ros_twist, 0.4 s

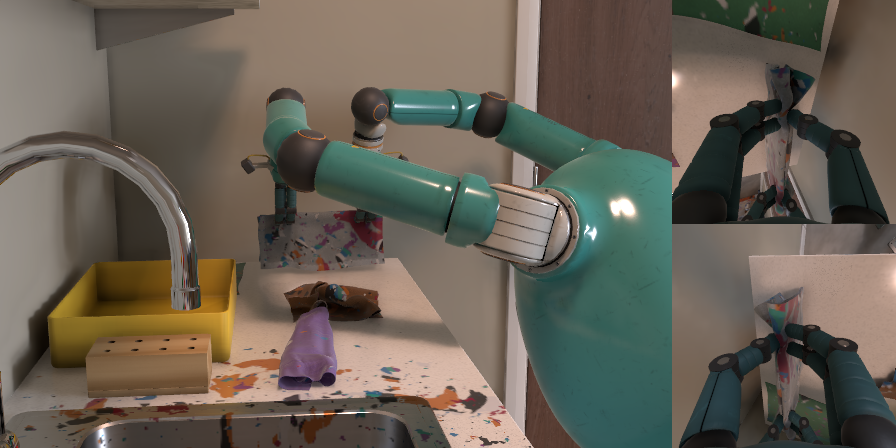R 543 -20 120, 25 -23 -94, -71 62 -34, 3, tips 0 -11 145, 12 9 145, -12 9 145. L 652 99 121, 26 -22 -94, 70 -63 34, 4, tips 0 11 144, 12 -10 145, -12 -10 145. Base. Camera -451 1310 412, 61 -77 -18, -78 -62 -1

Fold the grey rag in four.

right_twist: {linear: {x: 0.024, y: -0.024, z: 0.009}, angular: {x: -0.25, y: -0.27, z: 0.00}}
right_gripper: {position: 0.000}
right_thumb: {thumb_x: 0.000, thumb_y: 0.000, thumb_z: 0.000}
right_index: {index_x: 0.000, index_y: 0.000, index_z: 0.000}
right_middle: {middle_x: 0.000, middle_y: 0.000, middle_z: 0.000}
left_twist: {linear: {x: 0.024, y: -0.022, z: 0.011}, angular: {x: -0.24, y: -0.28, z: 0.00}}
left_gripper: {position: 0.000}
left_thumb: {thumb_x: 0.000, thumb_y: -0.004, thumb_z: -0.001}
left_index: {index_x: 0.000, index_y: 0.000, index_z: 0.000}
left_middle: {middle_x: 0.000, middle_y: 0.000, middle_z: 0.000}
cmd_vel: {linear: {x: 0.000, y: 0.000}, angular: {z: 0.000}}
